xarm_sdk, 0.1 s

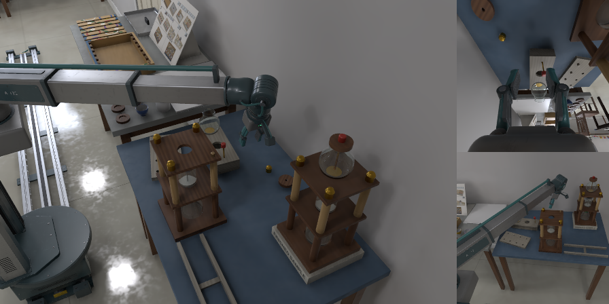R 788 -537 230, 2 31 -95, -100 5 0, 44. Camera 297 -1339 1011, 34 66 -67, 89 -46 -1
arm.set_servo_cartesian([788.3, -537.0, 230.5, -179.9, 17.8, -93.0])
arm.set_gripper_position(387)

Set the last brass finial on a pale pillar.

arm.set_servo_cartesian([825.2, -524.4, 177.3, -180.0, 12.1, -82.4])
